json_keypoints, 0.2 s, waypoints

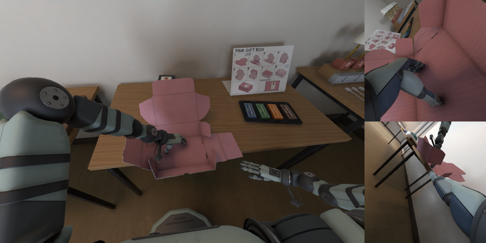R 293 -370 738, 24 39 -89, 45 76 46, 24, tips 46 87 62, 22 121 81, 4 127 88, -14 119 85. L 444 -15 813, 2 -3 -100, -34 94 -3, 81, tips 13 11 102, 17 -89 104, 3 -90 105, -10 -90 102. Base. Camera 127 -11 1385, 65 -7 -76, -11 -99 0
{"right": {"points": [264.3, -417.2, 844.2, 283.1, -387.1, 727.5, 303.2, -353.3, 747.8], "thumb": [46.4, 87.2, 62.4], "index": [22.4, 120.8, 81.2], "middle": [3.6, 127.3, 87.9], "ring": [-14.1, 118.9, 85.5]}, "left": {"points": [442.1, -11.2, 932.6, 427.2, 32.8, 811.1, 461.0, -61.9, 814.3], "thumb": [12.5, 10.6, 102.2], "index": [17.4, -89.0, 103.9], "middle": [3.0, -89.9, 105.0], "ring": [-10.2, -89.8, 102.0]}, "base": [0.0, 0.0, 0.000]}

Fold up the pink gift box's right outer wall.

{"right": {"points": [296.7, -408.2, 839.7, 317.3, -377.5, 723.4, 337.8, -344.1, 744.3], "thumb": [47.0, 87.4, 62.2], "index": [22.2, 120.7, 81.4], "middle": [3.6, 129.1, 85.0], "ring": [-14.3, 121.3, 82.0]}, "left": {"points": [443.1, -10.5, 925.3, 428.4, 30.4, 804.2, 460.0, -56.7, 806.4], "thumb": [13.0, 4.9, 103.3], "index": [17.4, -88.8, 103.9], "middle": [1.8, -84.8, 106.3], "ring": [-10.4, -89.7, 102.2]}, "base": [0.1, 0.0, -0.001]}
